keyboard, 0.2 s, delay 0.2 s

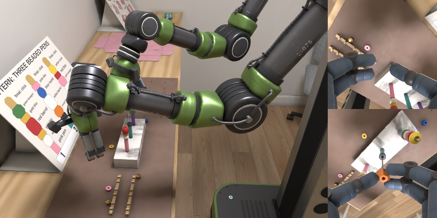R -107 493 733, 0 100 0, 69 0 73, 8, tips 0 -14 129, 12 13 130, -12 9 131. L -192 532 578, 0 100 -1, -52 0 85, 19, tips 0 19 130, 12 -17 131, -12 -18 131. Base. Camera 666, 0 57 82, 100 0 0

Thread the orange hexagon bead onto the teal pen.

R> d1 r5 s2 x4 L> x1
